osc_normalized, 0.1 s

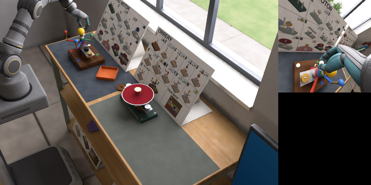R 519 264 171, 0 0 -100, 67 -74 0, 8, tips 13 27 105, 20 48 105, 6 48 105. Base. Camera 2 -1208 1043, 38 64 -66, 86 -51 0

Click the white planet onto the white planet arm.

[-0.001, 0.003, 0.002, 0.000, 0.000, 0.000, 1.00, 0.000, 0.000, 0.000, 0.000, 0.000, 0.000, 0.000, 0.000, 0.000, 0.000, 0.000, 0.000]
